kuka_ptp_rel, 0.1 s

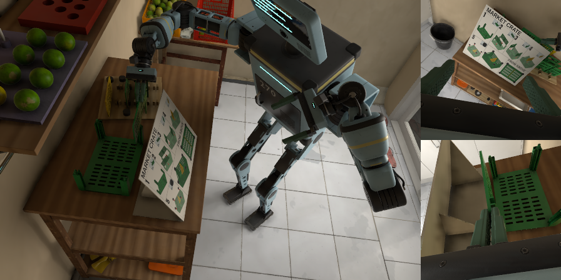R joints 106 70 -81 102 -70 45 -27, 573 -293 239, 49 61 -62, 77 -63 -1, 4. L joints 103 60 -22 141 95 -94 -120, 366 209 444, 66 -45 -61, -42 -89 20, 110. Torso joints 436. Base. Camera 992 560 1145, -45 -46 -77, -79 61 10

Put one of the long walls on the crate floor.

R: PTP_REL {A1 0.33, A2 -3.64, A3 -0.46, A4 -2.06, A5 -2.64, A6 -0.78, A7 2.92}
R: GRIP(0.3)
L: PTP_REL {A1 -0.06, A2 0.04, A3 0.04, A4 -0.01, A5 0.01, A6 0.03, A7 -0.05}
